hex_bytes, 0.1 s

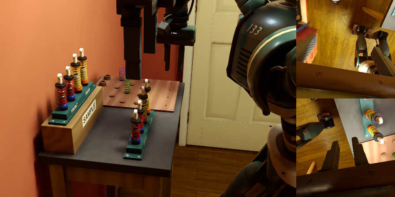R 79 331 914, 0 100 1, -97 0 23, 26. L -6 159 479, 0 100 0, 19 0 98, 110. Base. Camera 547, 1 43 90, 100 -1 0

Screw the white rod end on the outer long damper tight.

done
